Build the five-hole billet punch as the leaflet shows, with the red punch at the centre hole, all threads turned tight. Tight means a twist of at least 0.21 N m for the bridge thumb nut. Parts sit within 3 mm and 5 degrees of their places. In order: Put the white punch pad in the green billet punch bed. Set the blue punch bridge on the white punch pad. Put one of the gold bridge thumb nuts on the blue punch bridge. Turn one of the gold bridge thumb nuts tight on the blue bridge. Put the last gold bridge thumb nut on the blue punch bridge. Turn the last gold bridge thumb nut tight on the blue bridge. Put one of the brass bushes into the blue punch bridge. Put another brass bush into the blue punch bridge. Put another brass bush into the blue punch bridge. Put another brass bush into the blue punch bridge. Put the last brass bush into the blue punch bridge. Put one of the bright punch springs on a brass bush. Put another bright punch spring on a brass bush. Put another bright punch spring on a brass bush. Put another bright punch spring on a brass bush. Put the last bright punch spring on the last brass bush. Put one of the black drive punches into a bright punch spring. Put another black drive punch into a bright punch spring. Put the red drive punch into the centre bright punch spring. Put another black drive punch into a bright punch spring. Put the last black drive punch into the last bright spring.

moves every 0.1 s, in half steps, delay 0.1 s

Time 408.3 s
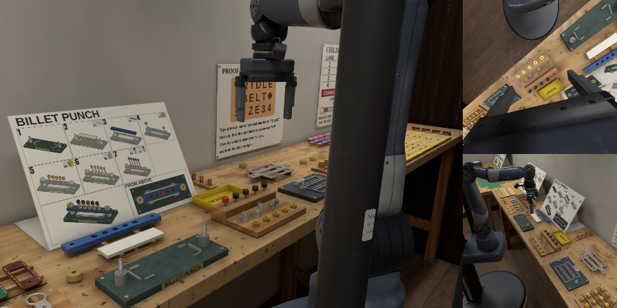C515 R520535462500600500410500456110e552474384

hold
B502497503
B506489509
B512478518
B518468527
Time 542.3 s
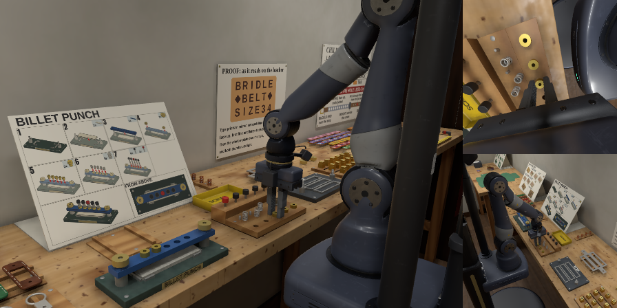C515 R531598475500600500574500433017e575474445

R500480500
R497460497
R476450478
R454448455
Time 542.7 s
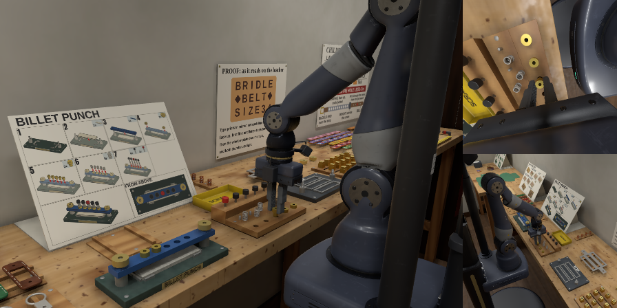C515 R531592474500600500574500433017e581474441

R436462439
R426476427
R420484421
R422486423
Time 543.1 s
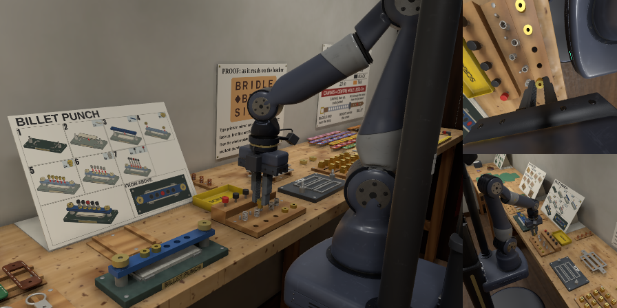C515 R516584461501600501574500433017e579474443

R422486423
R422486423
R422486423
R422486423
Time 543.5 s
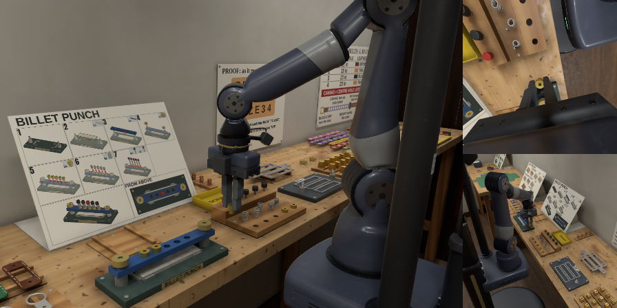C515 R499581444501600501574500433017e566475443

R423486424
R422486423
R423492427
R431500434
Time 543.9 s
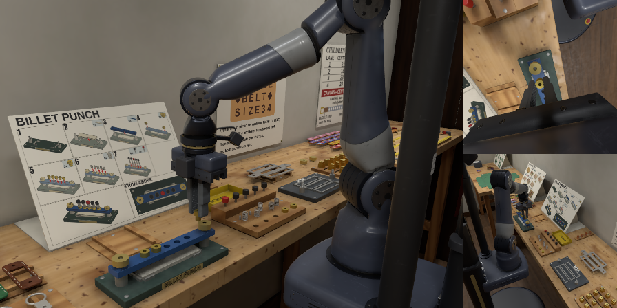C515 R482578428501600501574500433017e552478439

R451514453
R473524473
R488518489
hold
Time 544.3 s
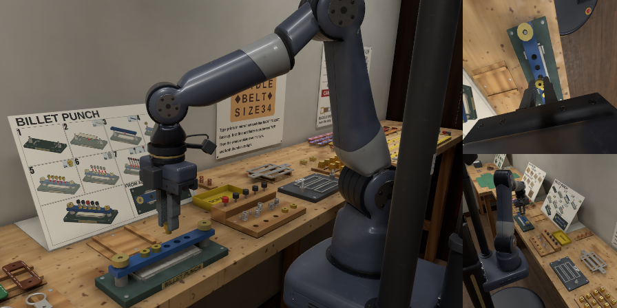C515 R472581419501600501574500433017e543481435

R501498501
hold
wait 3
R504498501
hold
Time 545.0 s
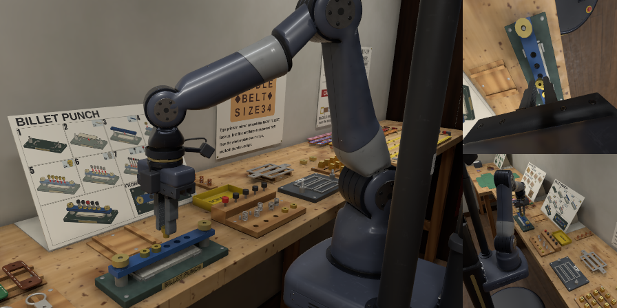C515 R472581418500600500574500433017e543481435

R501498501
hold
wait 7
R503514500
R503526500
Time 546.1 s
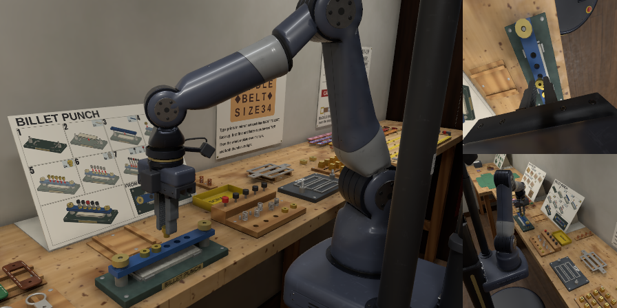C515 R472583418500600500574500433017e543481435

R501526501
R501522501
R503518503
R501514501
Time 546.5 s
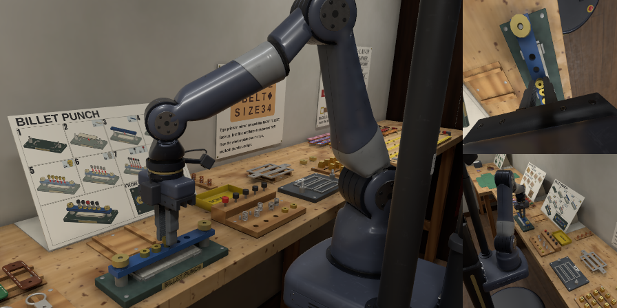C515 R472588418500600500574500433017e540482434

R501508501
hold
hold
R501500501500500500510
hold
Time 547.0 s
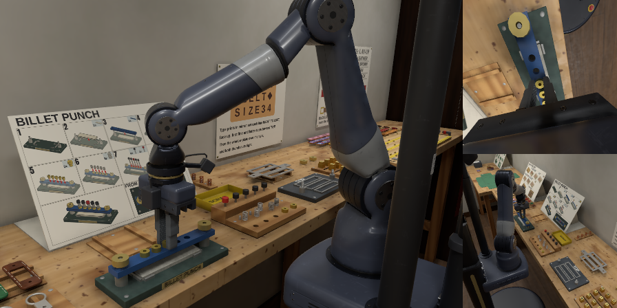C515 R472589418500600500574500433017e540483434

hold
hold
R503496500
R503484500
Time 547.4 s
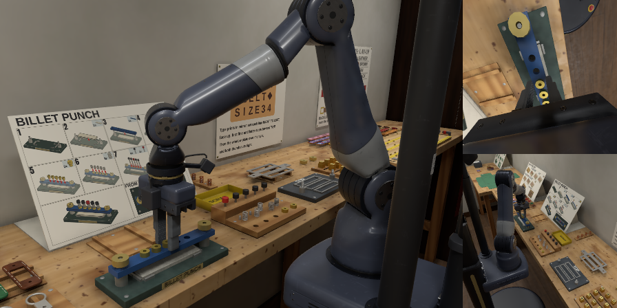C515 R472589418500600500574500433027e540483434

R504472504
R522464523
R544464543
R564480561
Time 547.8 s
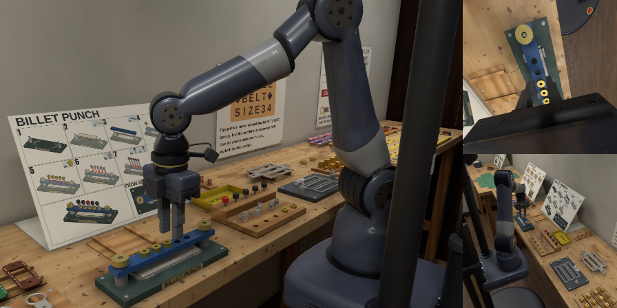C515 R477582423500600500574500433027e547479437

R573498572
R577506576
R577506576500502500500
R578508577
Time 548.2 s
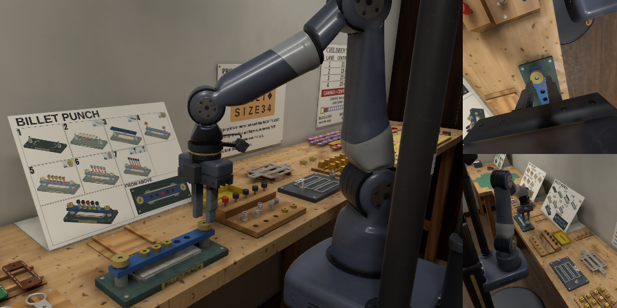C515 R493583439500600500574500432027e562475443

R577508576
R578508577
R577508576
R578508577
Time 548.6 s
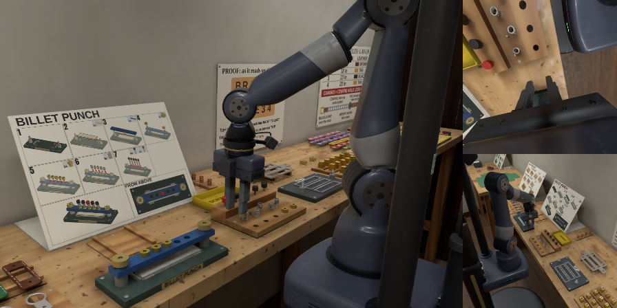C515 R510585455500600499573500432027e576474444

R576506577
R577508579
R576508577
R576510575
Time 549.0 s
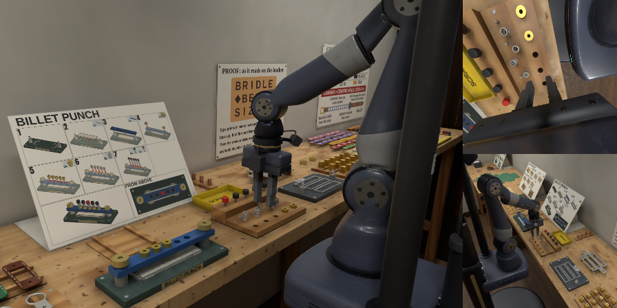C515 R527587471499600499573500432027e584475440

R570512569
R550518552
R531520534
R515514516
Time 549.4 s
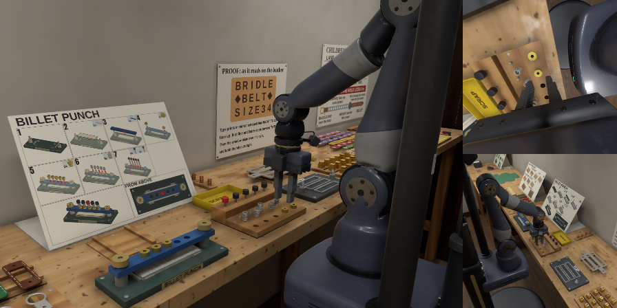C515 R538590482500600499573500432027e582474439

R505504507
hold
hold
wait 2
R499500501
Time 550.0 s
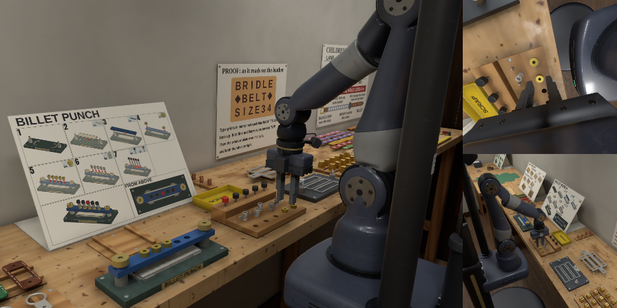C515 R539591483500600500573500432027e581474439

R497500500
hold
R500500500
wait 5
R501516501
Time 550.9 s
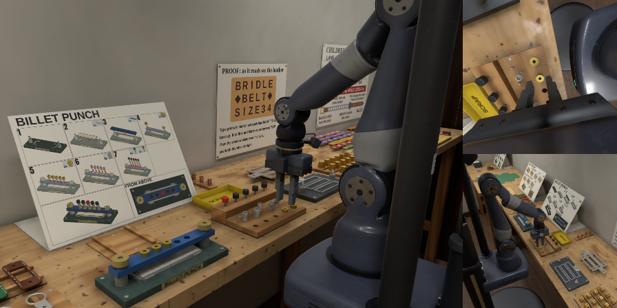C515 R538591483500600500573500432027e581474439

R500530500
R500530500
R501522499
R501512501
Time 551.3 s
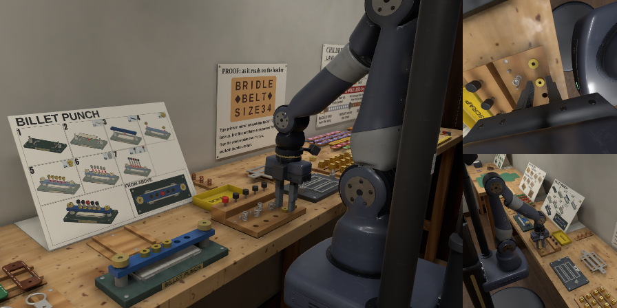C515 R538597482500600500573500432027e577474444

R501506501
R500502500
R500500500
hold
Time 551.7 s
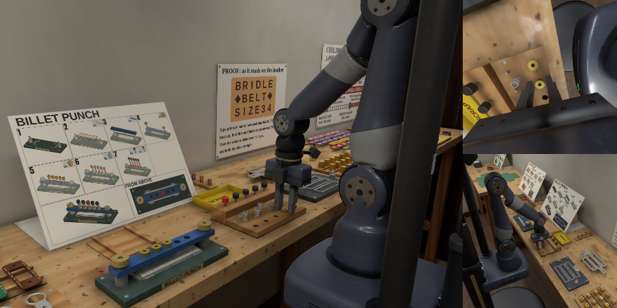C515 R538598483500600500573500432027e576474445

R501500501500500500473
hold
hold
hold
R500496500
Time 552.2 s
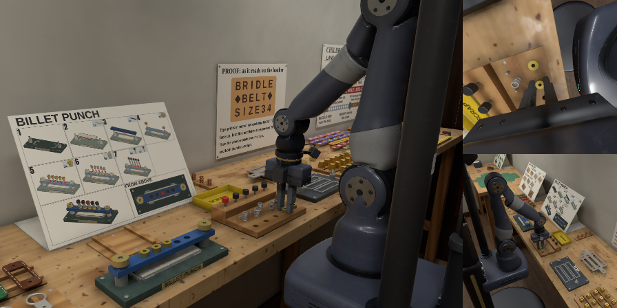C515 R538598483500600500573500432017e576474445

R500478500
R497460497
R481450480
R459450459
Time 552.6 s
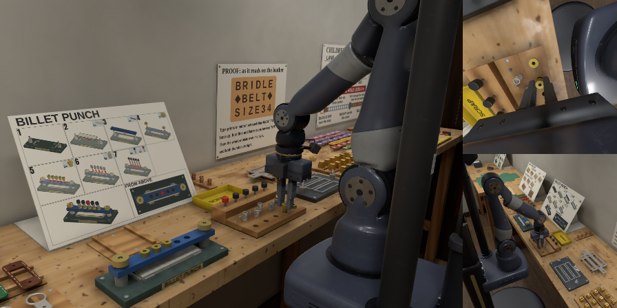C515 R537592482500600500573500432017e582474439

R441464443
R431478434
R429486430
R427486428
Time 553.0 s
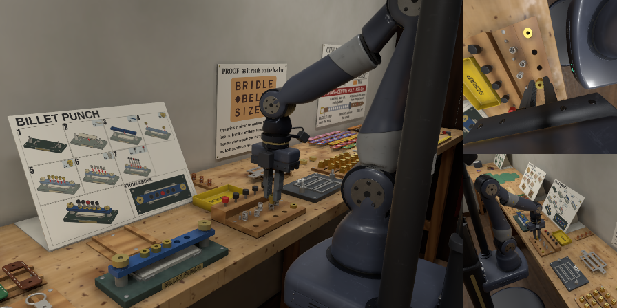C515 R525585470501600501573500432017e584474441

R426486427
R427488428
R427488428
R429488430
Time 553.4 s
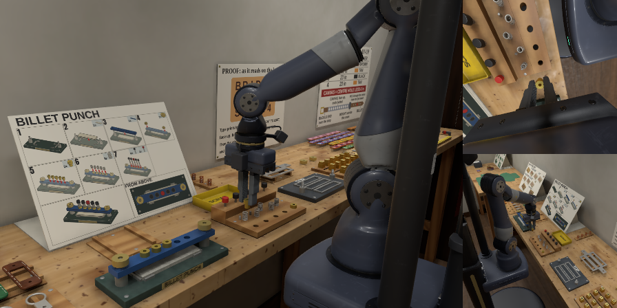C515 R509582454501600501573500432017e575474444

R426488430
R427488428
R427486428
R427488428
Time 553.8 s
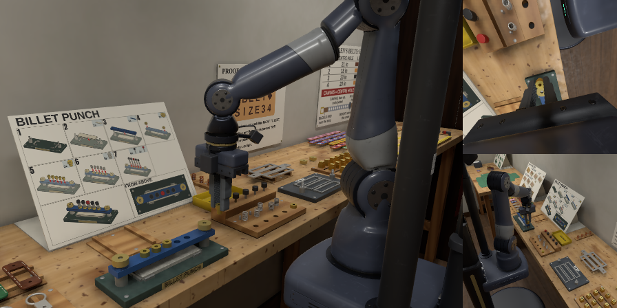C515 R493579439500600501573500432017e562475442

R431496434
R438504440
R459516459
R478524477
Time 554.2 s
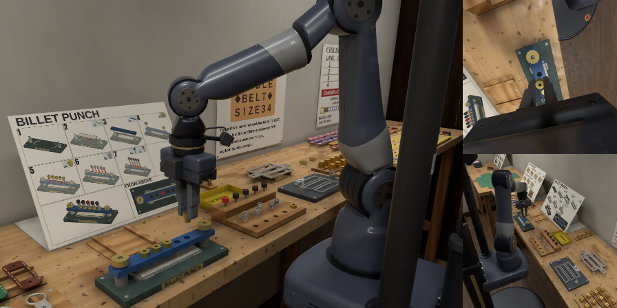C515 R478578425501600501573500432017e549479438

R491516492
hold
hold
hold
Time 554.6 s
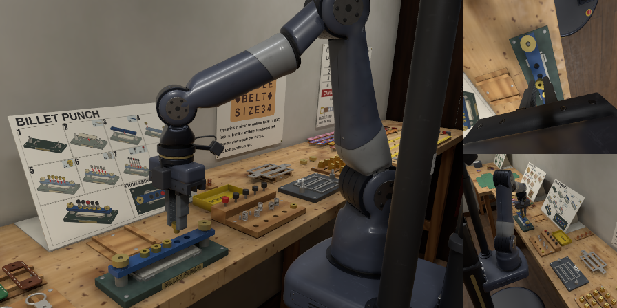C515 R476581423500600500573500432017e547479437

hold
hold
hold
R504498501
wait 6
R501514501
R503528503
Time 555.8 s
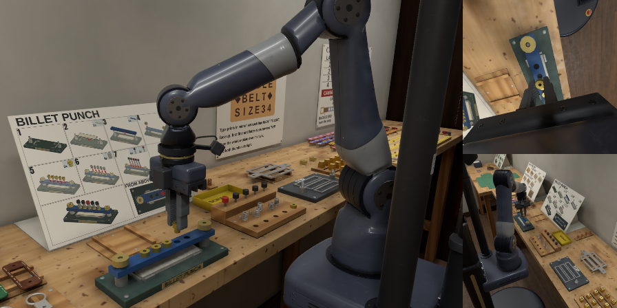C515 R477581423500600500573500432017e547480437

R502528504
R500520503
R501516501
R503516500
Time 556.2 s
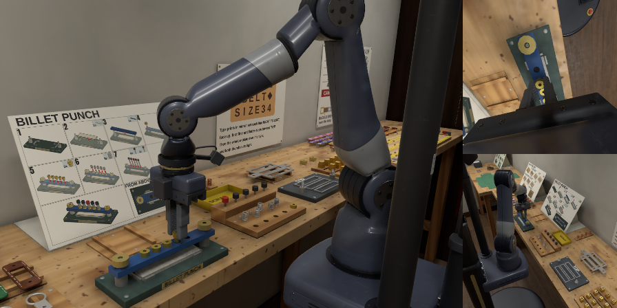C515 R477587423500600500573500432017e544481437

R503510500
hold
hold
R501498501500500500510
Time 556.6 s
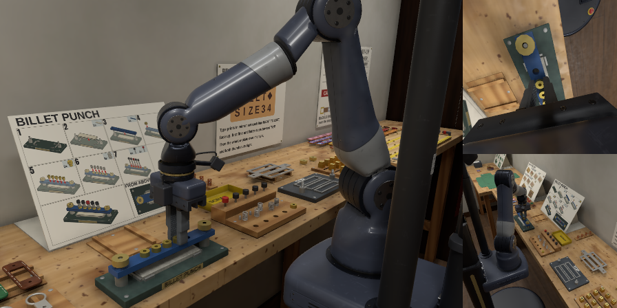C515 R477589423500600500573500432017e543481437

hold
hold
hold
R503492503
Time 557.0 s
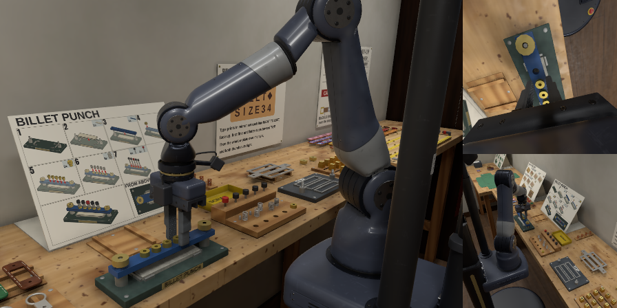C515 R477589423500600500573500432027e543481436

R501480501
R513468512
R536462535
R556470557
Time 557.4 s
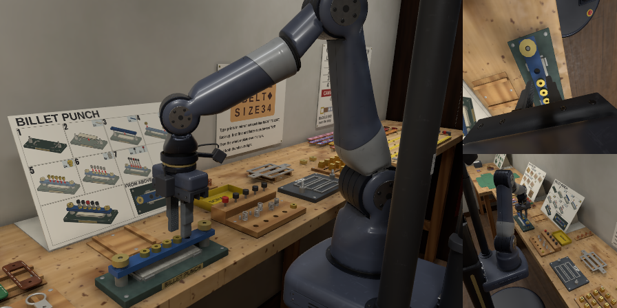C515 R480583427500600500573500432027e550478439

R570490569
R577504576
R580508579
R581508580
